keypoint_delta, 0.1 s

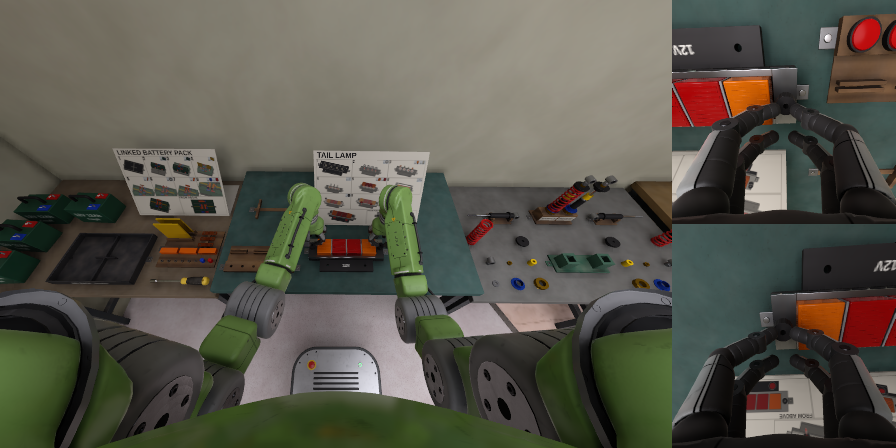R 168 756 422, 0 100 5, -100 0 4, 13, tips 19 -14 146, 18 15 146, -18 14 147, -18 -14 146. L -85 753 426, 1 100 6, -100 1 7, 10, tips 18 14 147, 18 -12 146, -18 -13 146, -18 13 147. Base. Head 0 57. Camera 821, 0 84 55, 100 0 0

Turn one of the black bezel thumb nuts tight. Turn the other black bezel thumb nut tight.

R507506498504499480507499517t500494502i500498501m500500500r500499500 L504509497501499516509499475t501500500i500489504m500500500r500500500 B500500500 E500499
